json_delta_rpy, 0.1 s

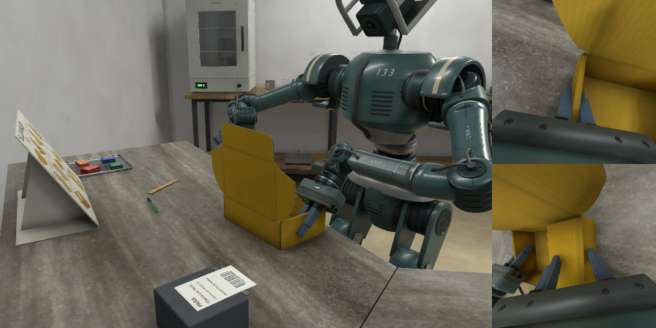R 449 -104 76, 29 49 -82, 20 -87 -45, 49. L 451 105 34, 70 3 -71, 5 -100 1, 9. Base. Camera 1037 750 466, -54 -79 -30, -82 57 -1

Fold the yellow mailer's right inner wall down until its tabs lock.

{"right": {"position": {"x": 0.5, "y": 0.2, "z": -1.6}, "rotation": {"roll": -1.6, "pitch": -0.7, "yaw": -0.7}}, "left": {"grip": 0.00}}
